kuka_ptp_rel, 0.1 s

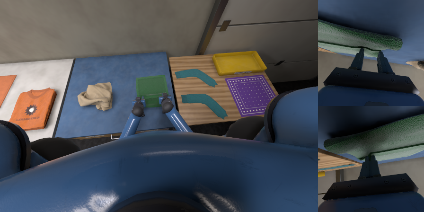R joints -26 -11 100 -27 -45 37, 509 -90 835, 77 1 -64, -1 100 0, 4. L joints -23 -12 100 -27 -43 36, 504 108 828, 77 1 -64, -1 100 0, 40. Torso joints 718. Base. Head -6 67. Camera 87 -6 1620, 38 -4 -92, -11 -99 0

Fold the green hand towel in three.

R: GRIP(0.3)
L: PTP_REL {A1 -0.16, A2 0.03, A3 -0.01, A4 -0.14, A5 -0.09, A6 0.19}
L: GRIP(30.0)
